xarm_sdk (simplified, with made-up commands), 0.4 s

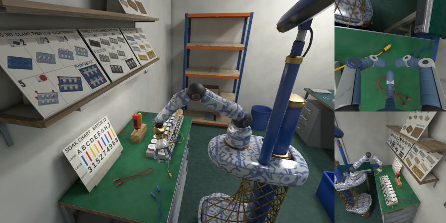R 473 176 79, -32 41 -86, 42 87 26, 20, tips 0 -18 133, 16 9 133, -16 9 133. Base. Camera 247 990 837, 23 -87 -43, -97 -26 0
arm.set_servo_cartesian([473.0, 176.1, 79.4, 163.2, -26.6, 161.6])
arm.set_gripper_position(119)
arm.move_thumb(0.0, -17.8, 132.9)
arm.move_index(15.5, 9.0, 132.9)
arm.move_middle(-15.8, 8.9, 132.9)
base.move(0.0, 0.0, 0.0)

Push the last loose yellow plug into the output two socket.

arm.set_servo_cartesian([460.4, 181.0, 57.1, 163.2, -26.6, 162.1])
arm.set_gripper_position(121)
arm.move_thumb(0.0, -17.6, 132.9)
arm.move_index(16.1, 9.6, 132.1)
arm.move_middle(-15.8, 9.3, 133.0)
base.move(0.2, 0.2, 0.0)
